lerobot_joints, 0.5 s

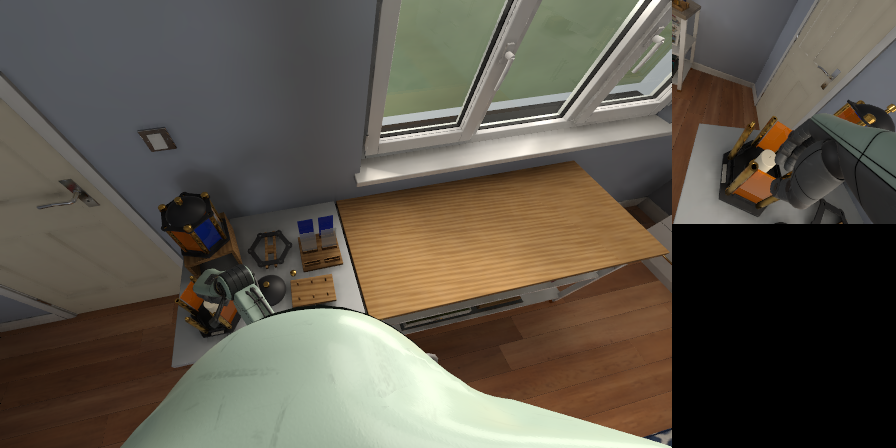R joints -29 -1 102 18 -66 -28, 466 301 932, 1 4 -100, 57 82 4, 22, tips 19 36 149, 31 76 150, 9 77 150, -13 48 80. Torso joints 818. Base. Camera 101 -13 1787, 56 -10 -82, -18 -98 0
{"j1.pos": -28.8, "j2.pos": -0.8, "j3.pos": 102.2, "j4.pos": 18.4, "j5.pos": -66.4, "j6.pos": -28.0, "grip.pos": 19, "thumb_x.pos": 19.0, "thumb_y.pos": 35.5, "thumb_z.pos": 148.8, "index_x.pos": 30.5, "index_y.pos": 76.2, "index_z.pos": 149.7, "middle_x.pos": 8.6, "middle_y.pos": 76.8, "middle_z.pos": 150.0, "ring_x.pos": -13.3, "ring_y.pos": 48.2, "ring_z.pos": 79.7, "t1.pos": 817.9, "forward.pos": 0.0, "left.pos": 0.0, "turn_left.pos": 0.0}

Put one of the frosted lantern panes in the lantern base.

{"j1.pos": -24.2, "j2.pos": -0.4, "j3.pos": 106.0, "j4.pos": 14.5, "j5.pos": -69.7, "j6.pos": -21.8, "grip.pos": 19, "thumb_x.pos": 19.2, "thumb_y.pos": 35.4, "thumb_z.pos": 148.8, "index_x.pos": 30.5, "index_y.pos": 76.3, "index_z.pos": 149.7, "middle_x.pos": 8.6, "middle_y.pos": 76.9, "middle_z.pos": 150.0, "ring_x.pos": -13.3, "ring_y.pos": 48.0, "ring_z.pos": 79.2, "t1.pos": 817.9, "forward.pos": 0.0, "left.pos": 0.0, "turn_left.pos": 0.0}
